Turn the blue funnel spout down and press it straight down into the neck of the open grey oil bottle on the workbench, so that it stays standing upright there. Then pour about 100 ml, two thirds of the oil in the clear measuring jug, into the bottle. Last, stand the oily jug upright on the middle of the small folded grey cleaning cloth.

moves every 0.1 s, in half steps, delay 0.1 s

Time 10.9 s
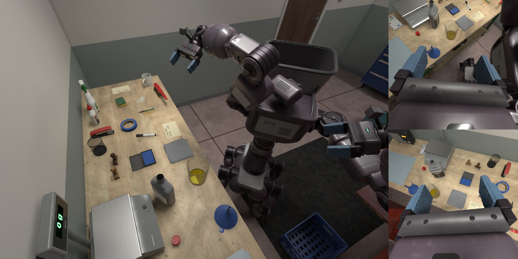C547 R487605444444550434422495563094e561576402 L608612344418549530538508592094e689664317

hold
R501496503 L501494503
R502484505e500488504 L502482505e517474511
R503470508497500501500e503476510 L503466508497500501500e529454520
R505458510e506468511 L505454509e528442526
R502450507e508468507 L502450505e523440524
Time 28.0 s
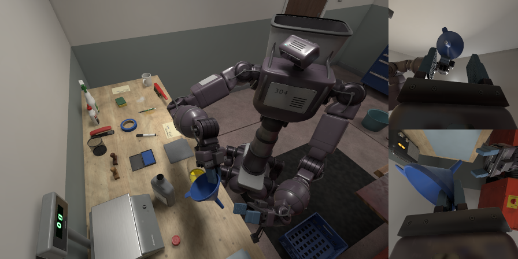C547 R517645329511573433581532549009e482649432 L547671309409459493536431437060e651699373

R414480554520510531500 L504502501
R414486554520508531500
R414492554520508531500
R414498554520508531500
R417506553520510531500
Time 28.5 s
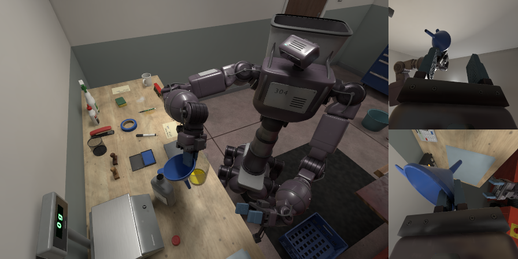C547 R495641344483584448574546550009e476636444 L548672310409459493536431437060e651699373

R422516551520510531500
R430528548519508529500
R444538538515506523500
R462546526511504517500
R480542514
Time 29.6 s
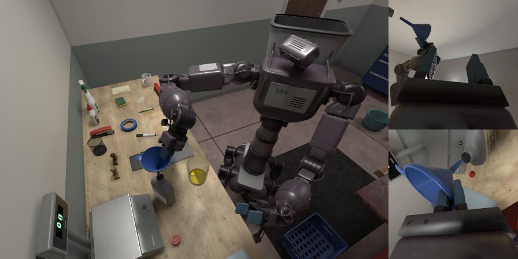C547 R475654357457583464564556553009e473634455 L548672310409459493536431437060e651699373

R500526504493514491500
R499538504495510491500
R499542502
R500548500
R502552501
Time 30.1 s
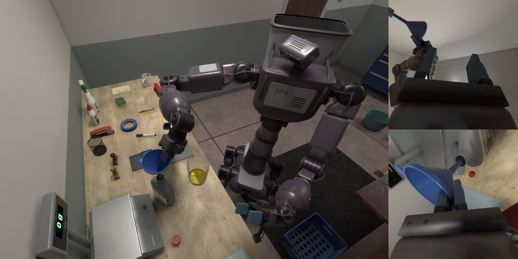C547 R475662357459584464570554547009e474639457 L548672310409459493536431437060e651699373

R500548500
R500544500
R500534500
R502524501
R500516500503500497500
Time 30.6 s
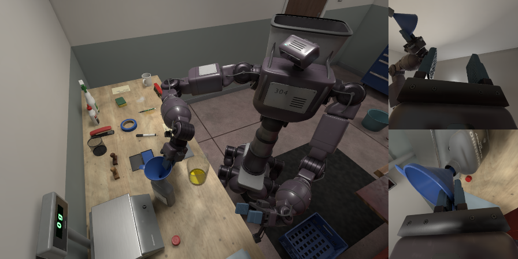C547 R475673357459584464570554547009e475644458 L548672310409459493536431437060e651699373

R499514497505500493500
R499514497507500492500
R498518499
R498518499505500493500
hold
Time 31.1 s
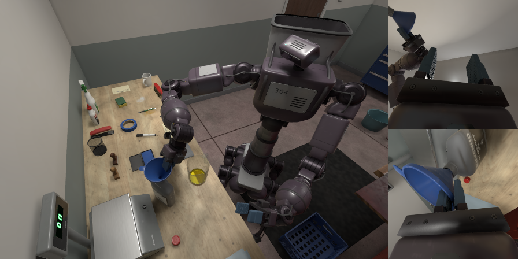C547 R474674357461586466571552547009e475644457 L548671310409459494536431437060e651699373

hold
R500512500503500499500
R499504502499500502500
R499498502497500503500
R501492503496500505500
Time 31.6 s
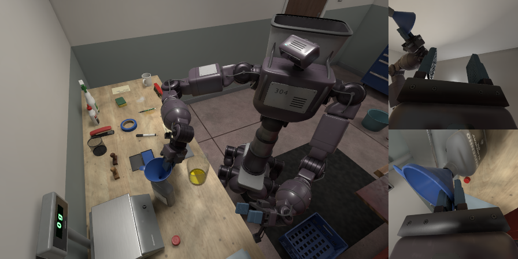C547 R475675357460585466571552547009e475644457 L548672310409459493536431437060e651699373

R502488501
R500484500499500504500
R500486500
hold
hold
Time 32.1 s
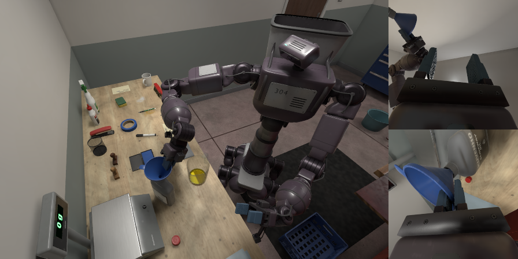C547 R475673357458584465570554546009e475643457 L548672309409459493536431437060e651699373

hold
R500502500
R500508500
R502510501
R502504501497500501531
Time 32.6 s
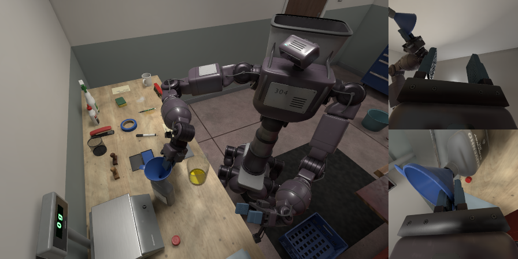C547 R475674357458584465570554546009e475644457 L548672310409459493536431437060e651699373

R502500501
hold
hold
hold
hold
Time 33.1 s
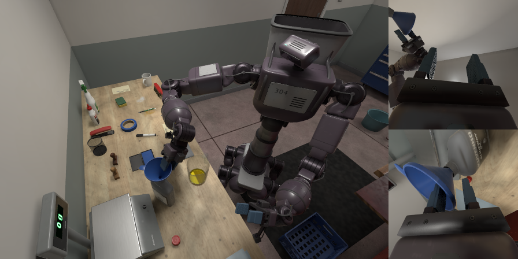C547 R475674357458583464570555546040e475644458 L548672310409459493536431437060e651699373

R502498501
R507486505
R513470511503500499500
R521452519
R529442524501502498500
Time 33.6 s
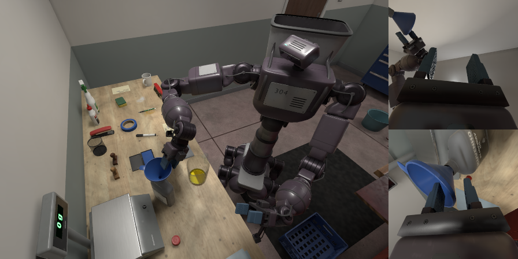C547 R477670359458584465570554546040e474641459 L548672310409459493536431437060e651699373

R532450528498510493500
R533464530496520488520
R537486536496528483500
R542504542495532481500
R546518546495532481500
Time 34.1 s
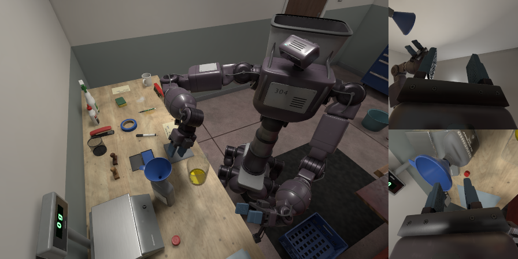C547 R486661368461587469581548533042e473639462 L548672309409459494536431437060e651699373

R549524549495532481500
R554532553495532481500
R556538554495532481500
R556542554495532481500
R556544554495534481500
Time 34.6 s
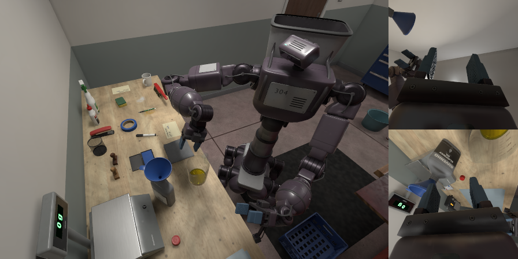C547 R500669381468591474594534504060e475645469 L548672310409459494536431437060e651699373

R556548554495534481500e512542530
R556552554495532479500e517550533
R553554551495532479500e518550535
R550556548495532481500
R548560542495532481500
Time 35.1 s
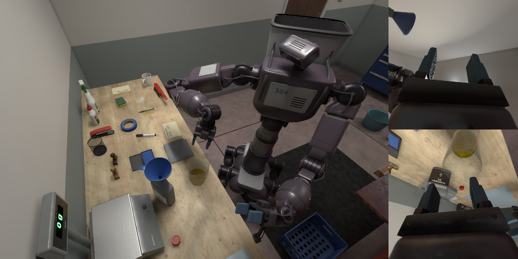C547 R514682396478595478595516473060e479657478 L548672310409459494536431437060e651699373

R541560538495532481500
R530554527496528483500
R519544516496522488500
R510536506497514492500
R506530500500506496500
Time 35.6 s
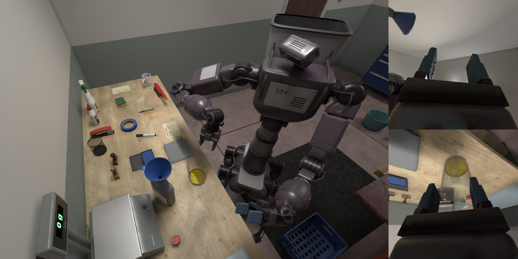C547 R523696403486597478587501450060e485668486 L548672310409459494536431437060e651699373

R502518501
hold
R498500499
hold
hold
hold
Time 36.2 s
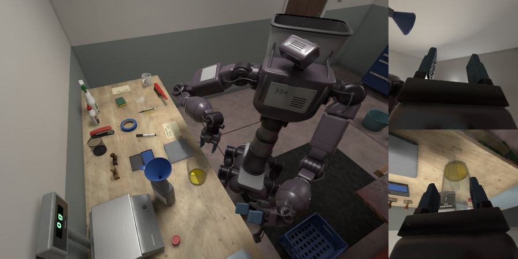C547 R523699403487597479586500449060e485669486 L548672310409459493536431437060e651699373

R498514495500500500490
R495534491
R492554488
R491562486
R492552488
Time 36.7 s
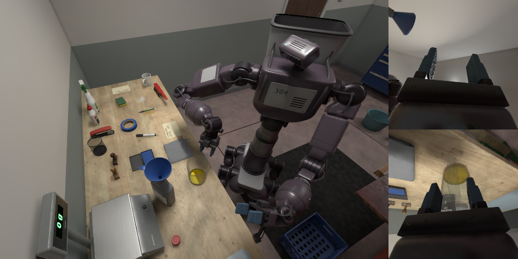C547 R521709400487597479586501449050e488673487 L548672310409459493536431437060e651699373

R495538491
R498524495
R499514497
hold
hold
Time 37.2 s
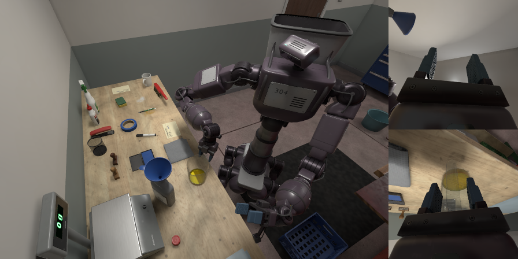C547 R520715399487597479586501449050e489675487 L548672310409459493536431437060e651699373

R500500500500498500460
R500500500500500500460
R500500500500500500460
hold
hold
R500500500500500500460
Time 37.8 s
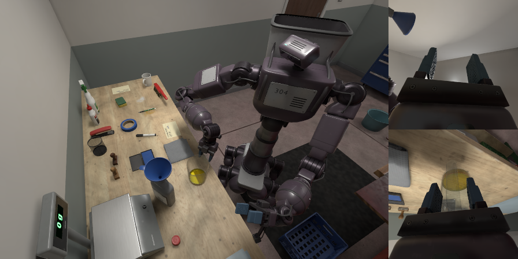C547 R520715399487597479586500449039e489675487 L548672310409459493536431437060e651699373

R500500500500500500469
hold
hold
hold
hold
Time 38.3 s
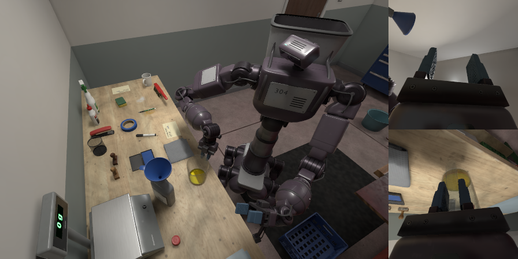C547 R520715399487597479586500449022e489675487 L548672310409459493536431437060e651699373

hold
R500486500
R501470498
R504446491497506501500
R509428482497514501500
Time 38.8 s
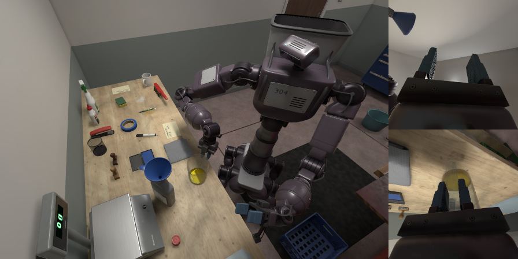C547 R521711399487597480586500449022e488674485 L548672310409459493536431437060e651699373

R517414468497524501500e491502430
R522410455497534501500e478484401
R524414445497538501500e471456383
R521420440499538502500e468436378
R520428437499538502500e475430383
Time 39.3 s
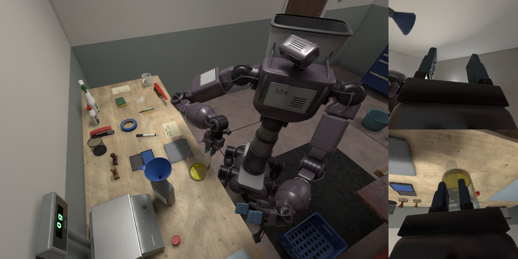C547 R526690389482597484569501427022e483666459 L548672310409459493536431437060e651699373

R519434434498538499500e485426391
R515436433499536497500e489420403
R510438435502536494500e492416415
R508440436504534489500e498420428
R505442438504534484500e502426441
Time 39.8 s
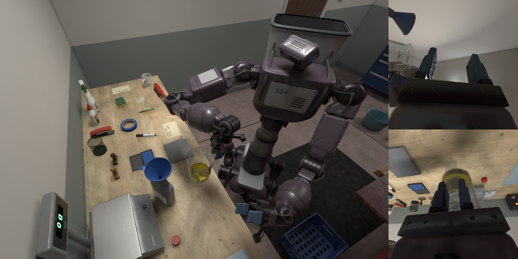C547 R530673371482598493540501408022e481646434 L548672309409459493536431437060e651699373

R503444439505532483500e504432450
R498446439503532482500e505434459
R496448438501530481500e504432467
R493452441501530481500e507448471
R488452444502530479500e510474474
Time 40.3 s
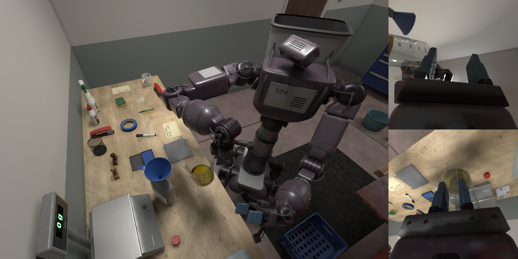C547 R530659355500600500511500401022e482629423 L548672310409459493536431437060e651699373

R484454447500530478500e511490477
R481458450498530478500e507492483
R478460453496530477500 Le498506499
R473462455496530477500
R467460457494528478500
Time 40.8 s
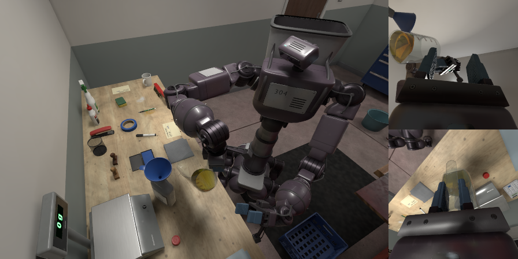C547 R525647341522597497483501401022e484627419 L548672309409459493536431437060e651699373

R460470469492524476500
R451468477491520473500
R445466493490512470500
R443466508489504468500
R449468514488500470500
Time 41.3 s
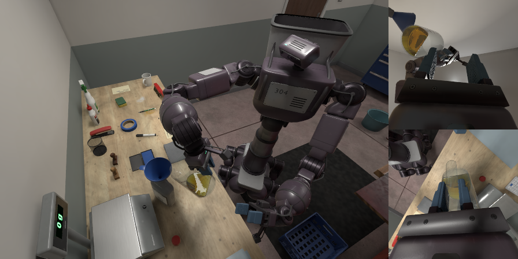C547 R513639335546588484467501406022e482629424 L548672309409459493536431437060e651699373

R461474513491500475500
R470478510493500480500
R476482508493500484500
R482488508494500487500
R487494506
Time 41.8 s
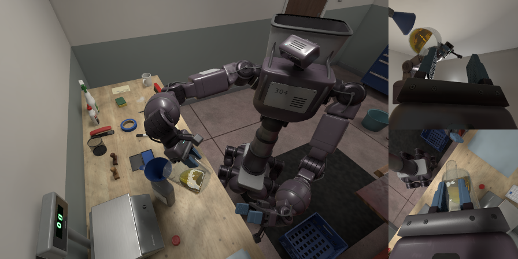C547 R504633338564574478467500406022e480631429 L548672310409459494536431437060e651699373

R493496502500500496500
hold
R502498501500500500500
hold
hold
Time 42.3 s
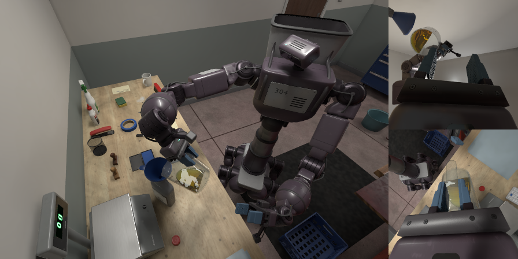C547 R503632339565573477467500406022e480631429 L548672310409459493536431437060e651699373

hold
hold
hold
hold
hold
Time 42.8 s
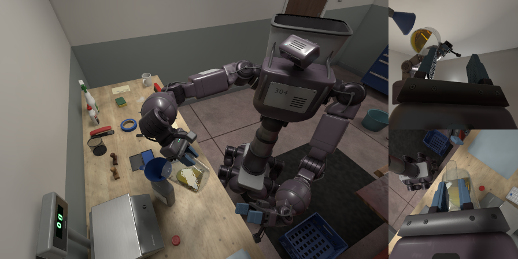C547 R503632339565573477467500406022e480631429 L548672310409459493536431437060e651699373

hold
hold
hold
R490492505497500492500
R477486508495500485500
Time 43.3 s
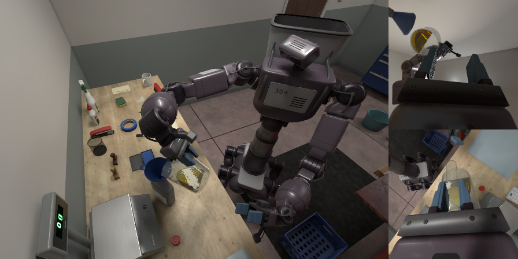C547 R503632339565572477467500406022e480632429 L548672310409459493536431437060e651699373

R473484509494500483500
R477486508494500483500
R484486507494500483500
R484486507493500484500
R483488506495500485500
